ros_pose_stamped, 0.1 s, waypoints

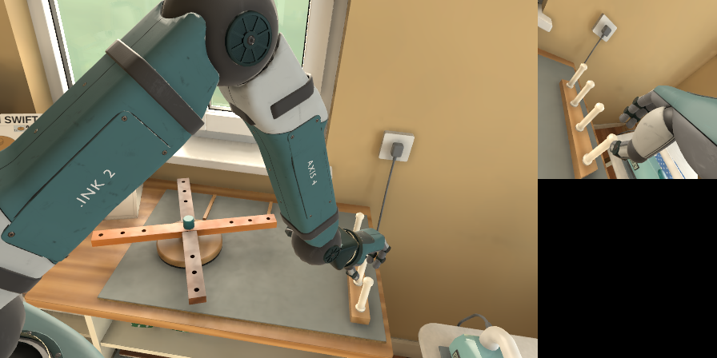R 570 -304 160, 25 -16 -95, 81 -51 30, 33, tips 15 23 124, 24 71 125, 7 71 125. Base. Camera -17 -309 706, 79 30 -54, 40 -91 7
pose: {position: {x: 0.5701, y: -0.3041, z: 0.1600}, orientation: {x: 0.866, y: 0.476, z: 0.074, w: 0.132}}
gripper: {position: 0.0328}
thumb: {thumb_x: 0.0153, thumb_y: 0.0230, thumb_z: 0.1240}
index: {index_x: 0.0236, index_y: 0.0707, index_z: 0.1255}
middle: {middle_x: 0.0065, middle_y: 0.0709, middle_z: 0.1253}
base: {forward: 0.0000, left: 0.0000, turn_left: 0.000}

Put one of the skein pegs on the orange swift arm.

pose: {position: {x: 0.5738, y: -0.3154, z: 0.1533}, orientation: {x: 0.876, y: 0.477, z: 0.036, w: 0.065}}
gripper: {position: 0.0330}
thumb: {thumb_x: 0.0153, thumb_y: 0.0226, thumb_z: 0.1244}
index: {index_x: 0.0236, index_y: 0.0703, index_z: 0.1247}
middle: {middle_x: 0.0065, middle_y: 0.0701, middle_z: 0.1243}
base: {forward: 0.0007, left: 0.0000, turn_left: 0.000}
